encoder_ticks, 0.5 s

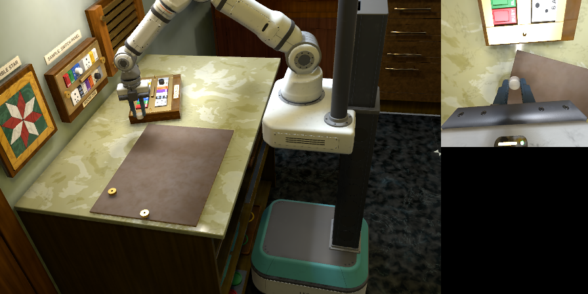R joints -13 45 89 0 46 -97, 647 140 101, 0 0 -100, -94 -35 0, 24. Torso joints 580. Base. Camera -88 1347 940, 27 -75 -60, -96 -27 -9
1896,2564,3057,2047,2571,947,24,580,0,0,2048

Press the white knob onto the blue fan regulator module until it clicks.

2045,2620,2938,2042,2633,811,1,580,0,0,2048
